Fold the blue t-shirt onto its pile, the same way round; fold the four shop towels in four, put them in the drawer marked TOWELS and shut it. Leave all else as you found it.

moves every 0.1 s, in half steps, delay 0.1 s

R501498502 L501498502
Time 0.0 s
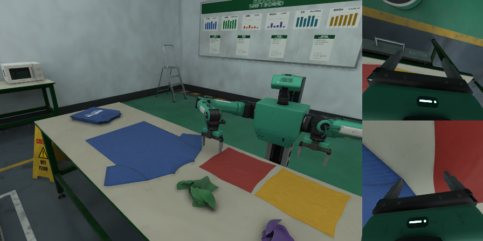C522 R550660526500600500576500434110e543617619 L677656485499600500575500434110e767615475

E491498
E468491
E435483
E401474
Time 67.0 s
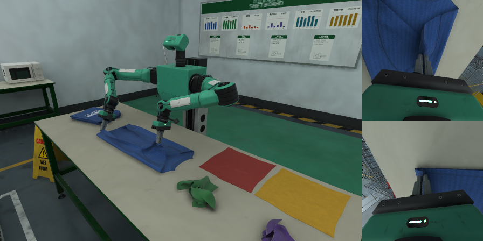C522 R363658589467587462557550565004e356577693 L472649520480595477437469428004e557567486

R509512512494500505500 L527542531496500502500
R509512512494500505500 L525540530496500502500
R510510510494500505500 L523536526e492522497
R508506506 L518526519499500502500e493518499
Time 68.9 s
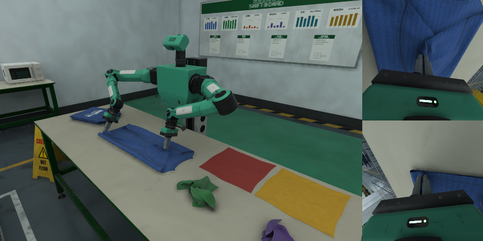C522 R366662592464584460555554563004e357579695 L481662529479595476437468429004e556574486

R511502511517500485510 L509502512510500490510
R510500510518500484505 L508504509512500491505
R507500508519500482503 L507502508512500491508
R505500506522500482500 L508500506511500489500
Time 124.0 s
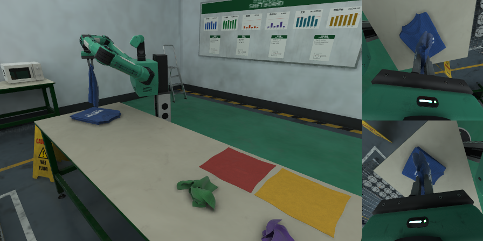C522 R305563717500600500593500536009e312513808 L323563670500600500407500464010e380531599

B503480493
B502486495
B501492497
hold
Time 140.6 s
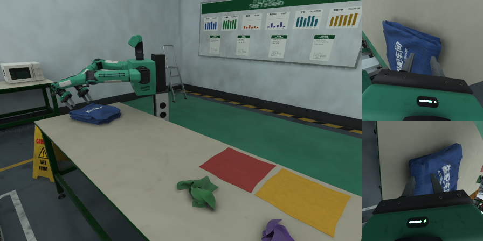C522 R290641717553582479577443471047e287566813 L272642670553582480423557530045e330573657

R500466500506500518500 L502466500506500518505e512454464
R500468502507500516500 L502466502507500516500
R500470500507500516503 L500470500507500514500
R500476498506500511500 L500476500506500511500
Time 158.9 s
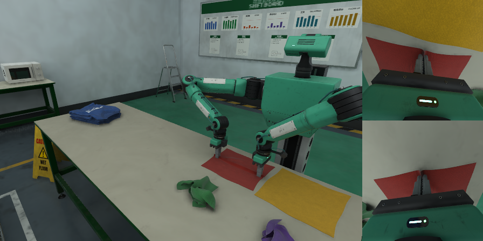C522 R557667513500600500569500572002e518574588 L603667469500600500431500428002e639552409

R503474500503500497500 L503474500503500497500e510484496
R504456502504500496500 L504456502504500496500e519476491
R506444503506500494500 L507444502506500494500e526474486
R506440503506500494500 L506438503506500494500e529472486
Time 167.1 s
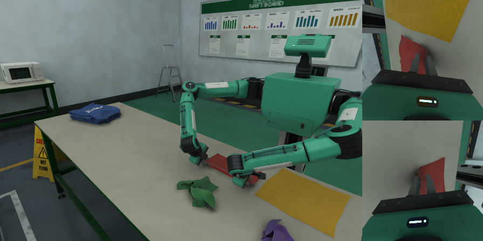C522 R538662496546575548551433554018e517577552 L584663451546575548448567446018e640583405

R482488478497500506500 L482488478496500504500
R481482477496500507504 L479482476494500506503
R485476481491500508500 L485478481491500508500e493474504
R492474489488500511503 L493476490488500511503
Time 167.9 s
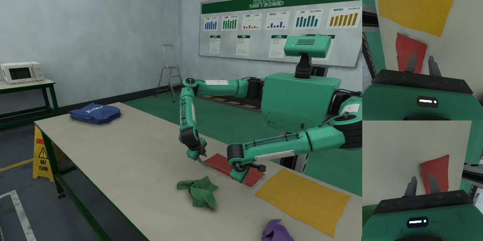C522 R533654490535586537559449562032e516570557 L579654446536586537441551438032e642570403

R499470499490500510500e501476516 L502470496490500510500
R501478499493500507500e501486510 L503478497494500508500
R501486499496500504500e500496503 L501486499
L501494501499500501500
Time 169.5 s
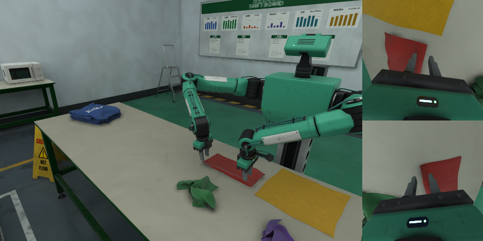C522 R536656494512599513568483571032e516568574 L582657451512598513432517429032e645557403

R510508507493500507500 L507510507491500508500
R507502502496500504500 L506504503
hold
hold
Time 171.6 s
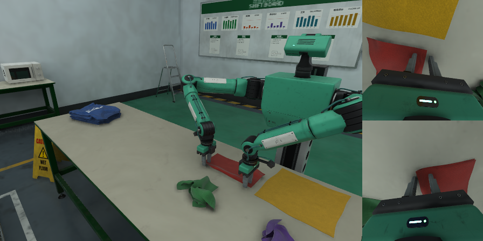C522 R539667496504600504570494571026e516571575 L583667451505600504430507429026e642560404

R508500506503500497500 L507500504503500497500
R507500504504500496493 L507500504503500497492
R508500506506500494500 L508500506504500496500
R507500504506500494495 L507500504506500494496
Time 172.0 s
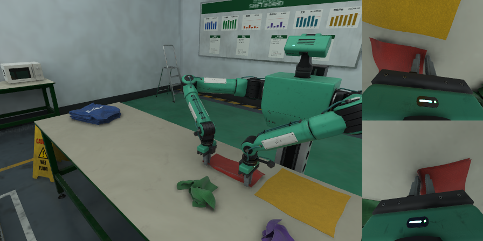C522 R540667497507599507570490571015e516571574 L584667452507599507430510430014e642561404

R508500506509500492500 L507500504509500492500
R508500506512500489496 L508500506510500490496e500518497
R510500507510500490500 L508500506509500492500e499516499
R507500507506500494500 L507500507506500494500e497514500
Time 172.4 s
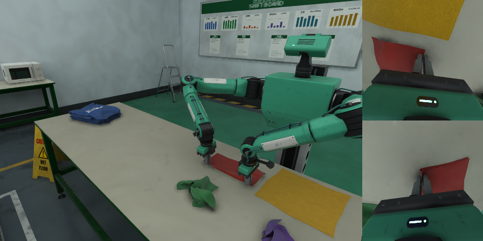C522 R541667497513598513569481570005e516572572 L585667453513598513431519430005e643564403

L506500506503500497503e497512500
L506500503501500499500e501504499
L504500502
R504500502501500499495 L503500500500500500495
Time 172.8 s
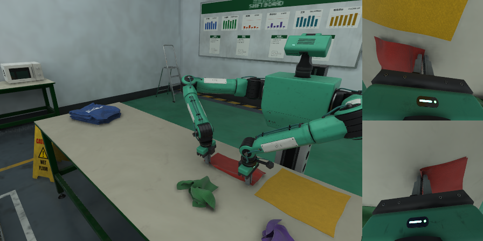C522 R541667498514598514569480569005e516572572 L585667453514598514431520431006e643564403

hold
hold
L503498500
hold
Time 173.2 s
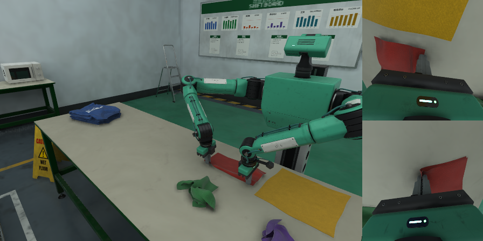C522 R542667498515598515569479569002e516572572 L585667453515598514431520431000e643564403

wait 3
R506490506499500501500 L507488504
R513480510 L513476510
R518466516497500503500e502480517 L519462517497500503500
R521456519498500504500 L524454522
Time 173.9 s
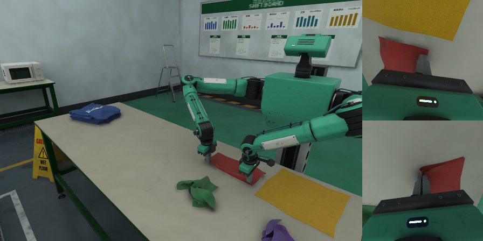C522 R544662501514598513569481570002e516570575 L588662456513598513431519430000e644560403

R524450522497500503500 L526450525497500503500
R525452523499500501500 L528452526
R525452526 L528452526e513462502
R526454527503498497500 L531454526503498497500e513466502
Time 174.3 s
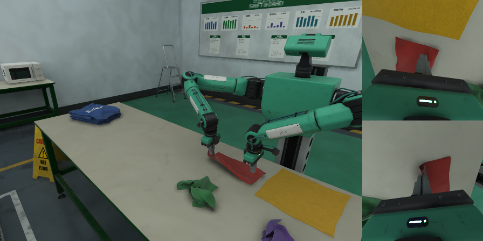C522 R548653505512598512569482570002e517566582 L592653461512598512431517430000e646552403

R528452526503498497500 L530452529
R528452526503498497500 L532454530503500497500
R529454528503498497500e507482521 L532456530503500497500
R532456530504500496500 L532458533504498496500
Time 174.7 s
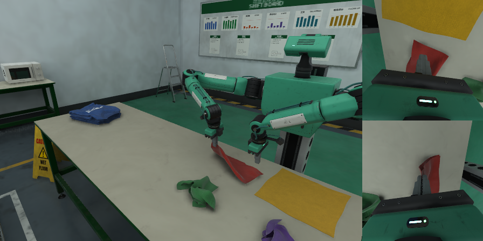C522 R554643511514598514568480571002e519563588 L598643467514598514432520430000e649545403

R532458533506500497500 L532458533504498496500
R532460533504500496500 L536460535504500496500
R535462533506500494500 L536462535506500494500e508482503
R537464536507500493500 L536464538506500494500
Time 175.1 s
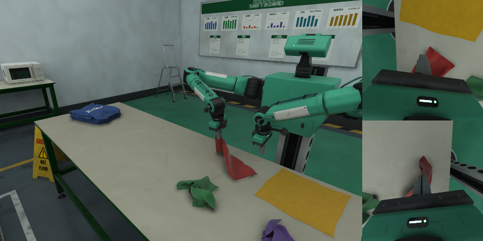C522 R560635518517597517567476570002e521561594 L605635475517597518433525430000e651541404

R535468536506500494500 L535468536506500494500
R532472533506500494500 L533474532506500494500
R528478526e507490510 L526480525504500496500
R519484517503498497500e504494504 L519486517503500497500
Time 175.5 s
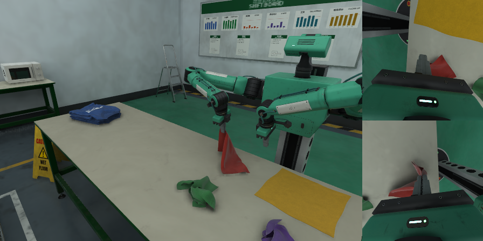C522 R566629525520596521566471569002e522561599 L611629481520596521434529431000e652539404

R511492509503498497500e500498503 L513492510
R504496504
hold
R503498500
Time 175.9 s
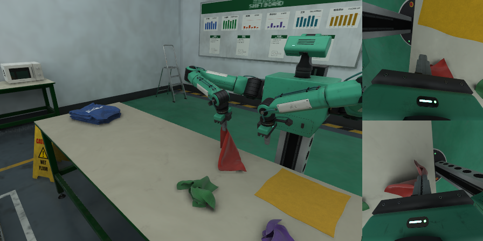C522 R567628527522595522565469569002e523560600 L612628483521595522434530431000e652538404

hold
hold
hold
hold
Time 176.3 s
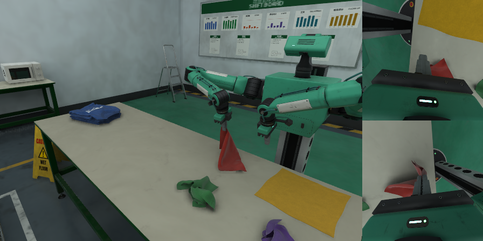C522 R567628527521595522565469569002e523560600 L612628483521595522434531431000e652538404

hold
hold
hold
hold
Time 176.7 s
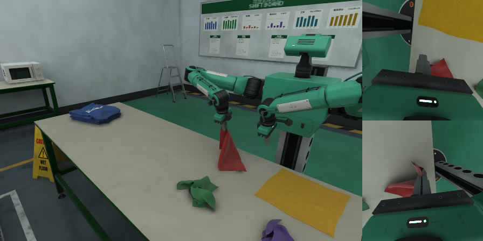C522 R567628527522595522565469569002e523560600 L612628483521595522434531431000e652538404

hold
hold
hold
hold
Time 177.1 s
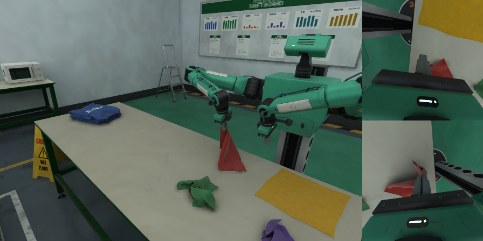C522 R567628527522595522565469569002e523560600 L612628483521595522434531431000e652538404

hold
hold
hold
hold
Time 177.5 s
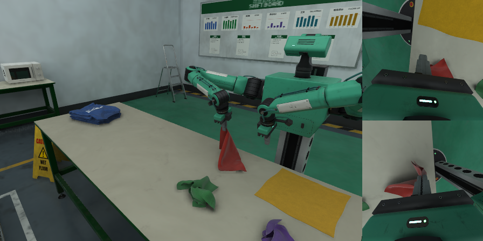C522 R567628527522595522565469569002e523560600 L612628483521595522434530431000e652538404

R500502503500506500500 L490500498499506501510
R497506508500510500500 L477502497498512504509
R494512514500514500500 L462506498496520507500
R491516517500518500500 L452508496494524508505e467506523
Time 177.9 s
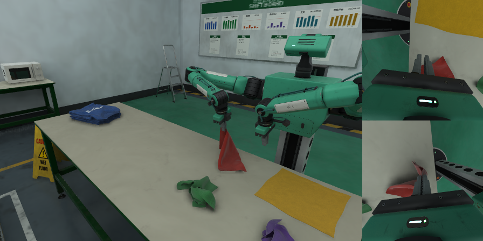C522 R566630528523595521570469565002e524562603 L607629482520596519428528437008e649540406

R490518518501522499500 L446512496494526508500e463506527
R491518520501522499500 L446514496493528510510e463512525
R493518518501520501500 L446516496493528510500e463516525
R493518518501520501500 L446518499494528511505e464518526
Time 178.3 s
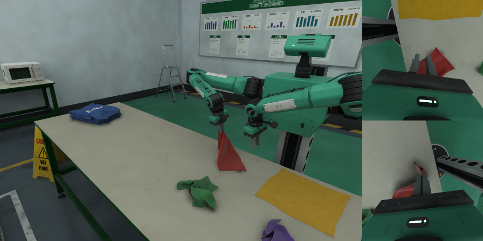C522 R564634532527595517579468553002e527566611 L595632481517598510415520452018e641542412

R491518517501522499500 L445518500494526511500e465518528
R491518517501522499500 L443520502496526510500e465520528
R493518518500518500500 L440522504496524510500
R493518518500518500500 L438522507497524511503
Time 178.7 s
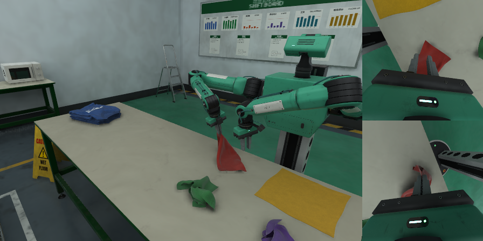C522 R561639536530594514585467540002e530571618 L582637481512599504406513468023e634546418

R491520517500518500500 L435526510500524511500
R491520517500518500500 L433530511500522511500
R491520517501518499500 L436532511498522510500e464534535
R493518518501518499500 L442534511498522510504e468530533
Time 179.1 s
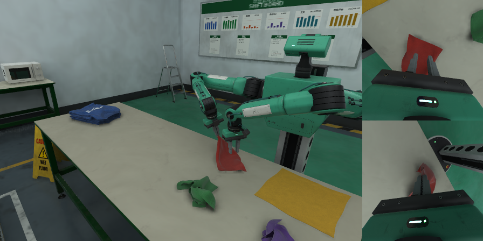C522 R559643539532594510590466528002e535574625 L568643483506600501401506485026e626553424

R494518517500518500500 L453540512498522510500
R495516513500516500500 L464542506498520510500
R497514511501512501500 L476546504500514506500
R498512510501508501500 L483546502501508504500
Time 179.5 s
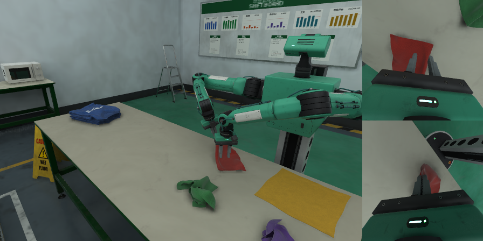C522 R557647542533594506592466518002e538577630 L559653485501600500400501499030e622561428

R498510507500506500500 L491540503
R500506506 L499530501500502500500e490518513
L500514500e494508508
hold
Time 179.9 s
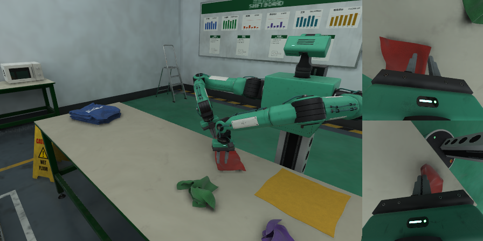C522 R557649544534594505593466515002e540577631 L557660485500600500400500501030e620565430

hold
hold
hold
hold
L503502500
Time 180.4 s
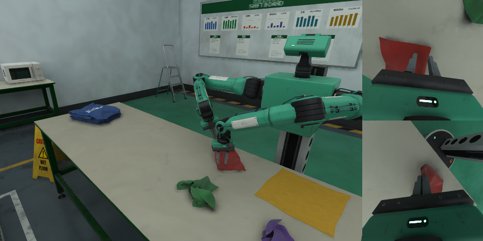C522 R557649544534594505593466515002e540577631 L557660485500600500400500501030e620565430

L503508500
L504514502
L504516502
L503516500
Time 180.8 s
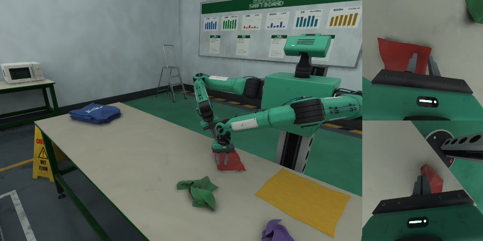C522 R557649544534594505593466515002e540577631 L558663485500600500400500501030e620567430

L503516500
L501516501
L501514501
L503510500
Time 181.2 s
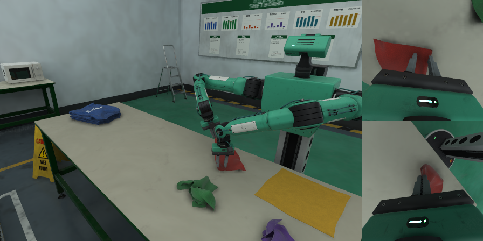C522 R557649544534594505593466515002e540577631 L558667485501600500400501501030e619570431

L503506500
L503502500
hold
L503500500
hold
L503500500500500500493
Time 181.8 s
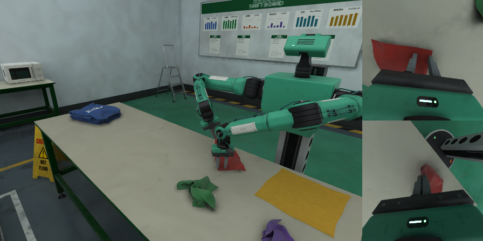C522 R557649544534594505593466515002e540577631 L558667485500600500400500501030e619570431

L506500500
L507502502500500503491
L508502500
L508502500500500500496
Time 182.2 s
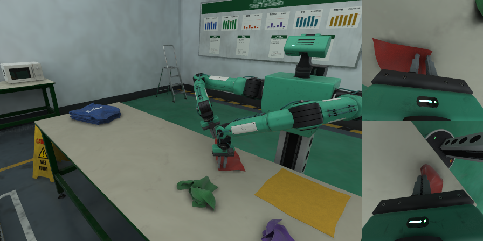C522 R557649544534594505593466515002e540577631 L558667485499600500400499501018e619570430

L508502500
L508502500500500500495
L510502499
L510502499501500499497
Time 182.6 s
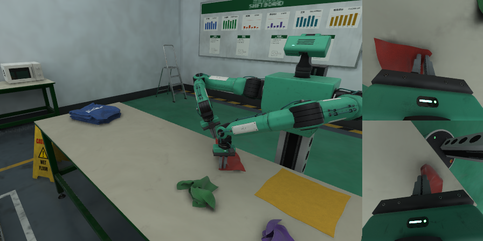C522 R557649544534594505593466515002e540577631 L559667485499600500400499501008e620569430

L510502499
hold
L509502497
L510502499e497494506
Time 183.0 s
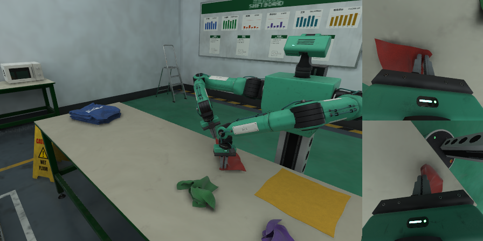C522 R557649544534594505593466515002e540577631 L560667485500600500400500501008e620569429

Le497494506
hold
hold
hold
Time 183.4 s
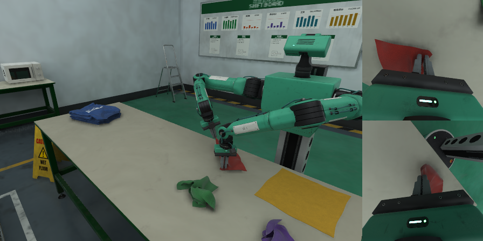C522 R557649544534594505593466515002e540577631 L561667485500600500400500501008e620568429

hold
L504494499499500499500
R503496500501502501500 L507486499500498497500
R501494499500504503500 L507474502500496494500
R503492497 L508466500499496493495
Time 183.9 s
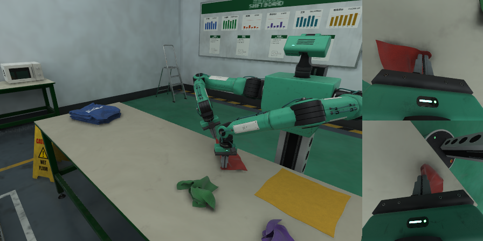C522 R556649543533594505593467514002e540577631 L561665485502600500400502500004e620567429

R504490499500502503500 L508460500499496493500
R504492499500502503500 L508460500502494493500
R503492497500502503500 L508464500502494493500
R503492497500502503500 L506468500500496494500
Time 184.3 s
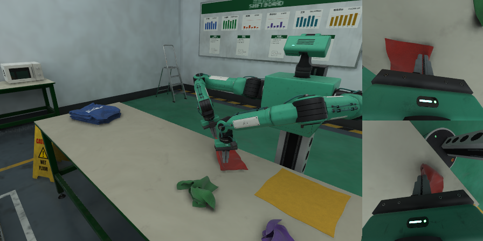C522 R557647543531595504594468513002e540577632 L563656485508600501400508496000e621564428

L506474500499498496500
L504486502500498497500
R503498500500502500500
hold
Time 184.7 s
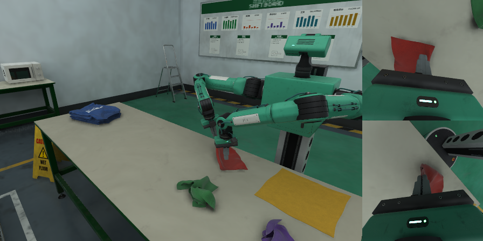C522 R557647543531595504594469512002e540577632 L563653485510600501401510495000e621562429

hold
L500502503500502503510
L496506504500502506528
L494512506500504506500
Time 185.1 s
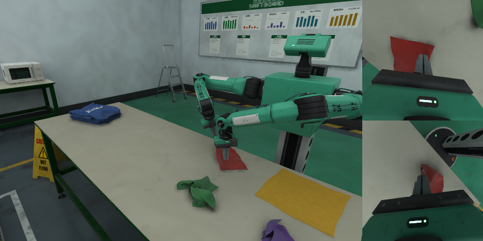C522 R557647543531595504594469512002e540577632 L562655486507600501400507496028e621563429

L491516505500506508519
L490516507498506510500
L490514507500506508508
L493510504501504507500
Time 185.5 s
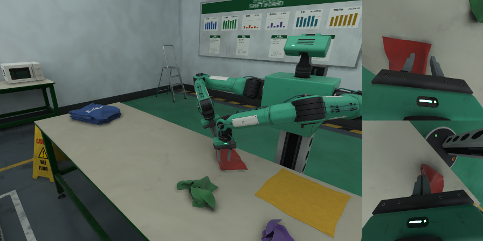C522 R557647543531595504594469512002e540577632 L559658487502600500400502500050e620565430

L497506503500502506500
L500502500500502503500
L501500501
hold
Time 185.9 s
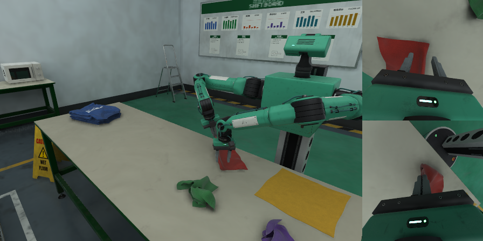C522 R557647543531595504594469512002e540577632 L559659487500600500400500501050e620565430

hold
L503502500
L503508500
L503514500
L501518501
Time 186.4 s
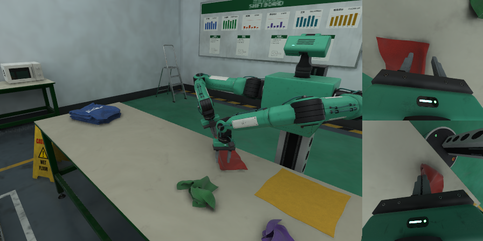C522 R557647543531595504594469512002e540577632 L559661488500600500400500501050e620567430

L503518500
L503518500
L503518500e494510508
L503516500
